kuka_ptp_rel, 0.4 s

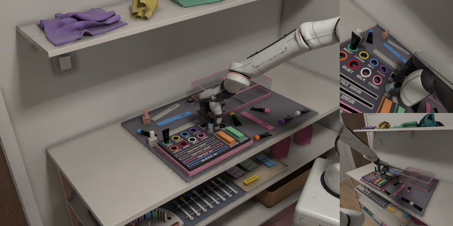R joints 6 5 124 -43 23 44, 595 -83 79, -3 -2 -100, 91 -41 -2, 13, tips 21 41 177, 22 88 179, 9 63 89, -14 60 80, -31 59 73. Torso joints 436. Base. Camera 50 1098 931, 45 -72 -52, -86 -51 -5

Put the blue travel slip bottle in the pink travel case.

GRIP(19.5)
SET_thumb({thumb_x -0.2, thumb_y -6.7, thumb_z 0.2})
SET_index({index_x 0.0, index_y 7.6, index_z -0.1})
SET_middle({middle_x 0.1, middle_y 0.1, middle_z 2.3})
SET_ring({ring_x 0.1, ring_y -0.2, ring_z 2.2})
SET_little({little_x 0.2, little_y -0.8, little_z 1.0})
